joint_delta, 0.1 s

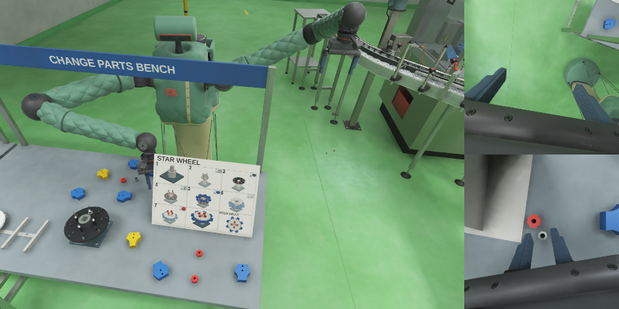R joints 97 35 -102 120 -109 72 72, 697 -18 50, 33 10 -94, 29 -96 0, 29. L joints 35 119 -11 98 119 -112 2, 419 738 514, 0 0 -100, 0 -100 0, 110. Torso joints 583. Base. Camera 1503 354 970, -75 -2 -66, -5 100 3

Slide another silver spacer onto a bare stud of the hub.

R498500499499498499500500 B500500500
